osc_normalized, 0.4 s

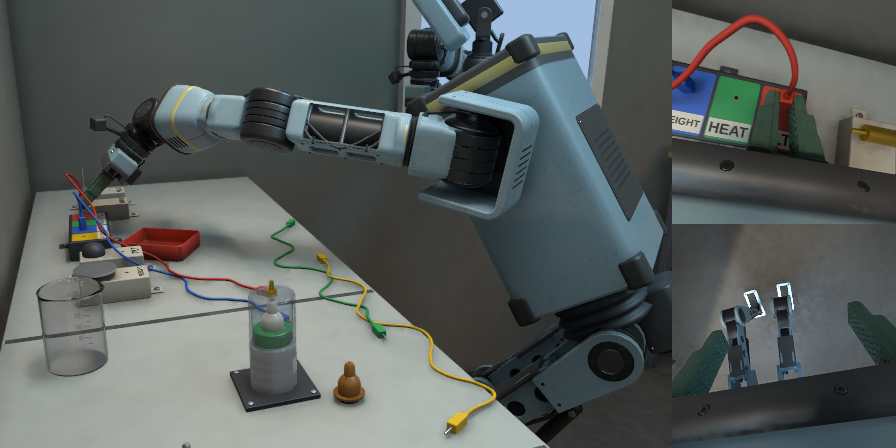R 322 -174 1019, 0 0 -100, 0 -100 0, 110. L 793 416 936, 45 54 -71, 77 -64 0, 10. Base. Camera -265 1306 1273, 46 -84 -29, -87 -48 1

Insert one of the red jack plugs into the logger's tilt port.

[0.000, 0.000, 0.000, 0.000, 0.000, 0.000, -1.00, 0.003, 0.007, -0.073, 0.000, 0.000, 0.000, 1.00, 0.000, 0.000, 0.000]
